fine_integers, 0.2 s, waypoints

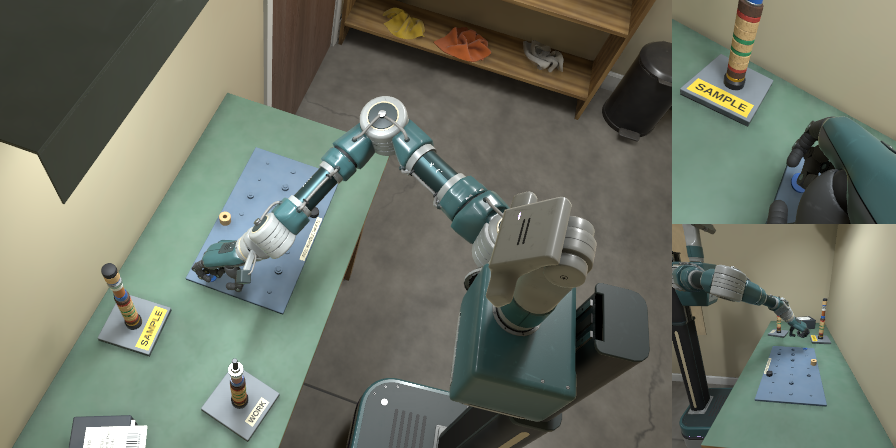R 601 -91 66, 1 23 -97, 100 -9 -1, 21, tips 16 22 107, 17 72 108, 6 43 74, -10 40 66, -21 39 60. Camera 335 460 1332, 3 -52 -85, -97 -22 10
60103,-9083,6607,-21929,-19934,-2479,2087,1633,2182,10673,1670,7204,10767,646,4334,7445,-979,4031,6579,-2138,3869,5975

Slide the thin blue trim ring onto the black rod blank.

61977,-11665,4136,-21576,-20338,-2588,2110,1634,2163,10672,1670,7170,10782,647,4379,7381,-982,4042,6561,-2116,3865,5981
